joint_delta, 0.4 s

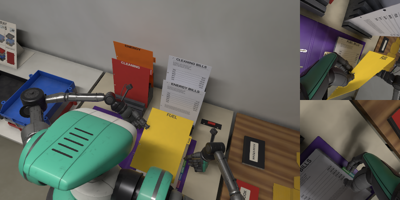R joints -10 81 8 122 88 -79 113, 375 -285 59, -7 77 -64, 6 -64 -77, 24, tips 15 27 124, 24 66 126, 7 66 125, -10 40 65, -21 39 59. L joints 92 51 -91 116 118 -41 102, 405 -52 193, -38 -92 -6, -40 11 91, 0, tips 14 -42 124, 21 -52 125, 3 -51 124, -10 -40 61, -20 -37 56. Torso joints 203. Base. Camera -153 -252 1137, 59 20 -78, 35 -94 2

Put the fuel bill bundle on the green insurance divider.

R481427620452576428339499t500500500i500500500m500500500r500500501l500500500 L499500500500501500499500t505470485i498517492m502513493r500500500l501500500 B500500500
